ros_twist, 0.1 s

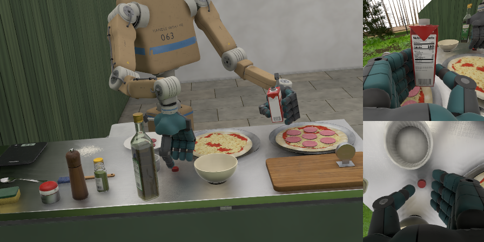R 579 -476 50, 0 0 -100, -35 94 0, 40, tips 0 -35 181, 43 31 184, 14 31 184, -14 31 184, -43 31 184. L 718 -27 116, 52 -85 -7, -85 -50 -14, 41, tips 0 38 180, 43 -29 183, 14 -29 183, -14 -29 183, -43 -29 183. Camera 1755 -1454 741, -71 62 -34, 68 73 -10

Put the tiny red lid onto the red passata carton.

right_twist: {linear: {x: 0.002, y: -0.003, z: -0.010}, angular: {x: 0.00, y: 0.00, z: 0.00}}
right_gripper: {position: 0.036}
right_thumb: {thumb_x: 0.000, thumb_y: 0.016, thumb_z: 0.000}
right_index: {index_x: 0.000, index_y: 0.000, index_z: 0.000}
right_middle: {middle_x: 0.000, middle_y: 0.000, middle_z: 0.000}
right_ring: {ring_x: 0.000, ring_y: 0.000, ring_z: 0.000}
right_little: {little_x: 0.000, little_y: 0.000, little_z: 0.000}
left_twist: {linear: {x: 0.000, y: 0.000, z: 0.000}, angular: {x: 0.00, y: 0.00, z: 0.00}}
left_gripper: {position: 0.026}
left_thumb: {thumb_x: 0.000, thumb_y: 0.000, thumb_z: 0.000}
left_index: {index_x: 0.000, index_y: 0.000, index_z: 0.000}
left_middle: {middle_x: 0.000, middle_y: 0.000, middle_z: 0.000}
left_ring: {ring_x: 0.000, ring_y: 0.000, ring_z: 0.000}
left_little: {little_x: 0.000, little_y: 0.000, little_z: 0.000}
